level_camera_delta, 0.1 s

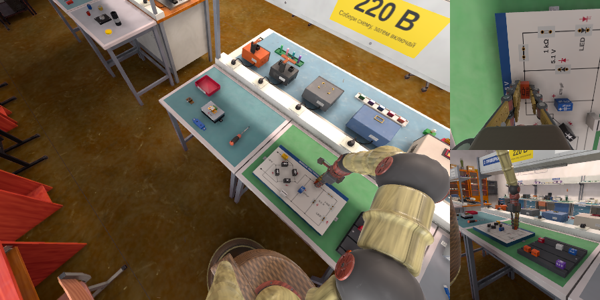R 510 1002 304, -1 100 -1, -72 -1 -70, 19. Base. Camera 1053, 0 89 45, 100 0 0

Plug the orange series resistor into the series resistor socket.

R500502500500500500513 B500500500
